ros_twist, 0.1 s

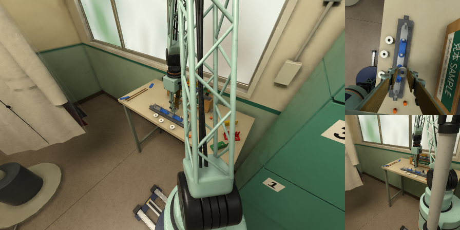R 443 -413 96, 0 -2 -100, 0 -100 2, 33. Base. Camera 31 145 665, 45 -58 -68, -79 -61 0

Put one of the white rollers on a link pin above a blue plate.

twist: {linear: {x: 0.005, y: 0.023, z: -0.001}, angular: {x: 0.00, y: 0.00, z: 0.00}}
gripper: {position: 0.022}
cmd_vel: {linear: {x: 0.000, y: 0.000}, angular: {z: 0.00}}
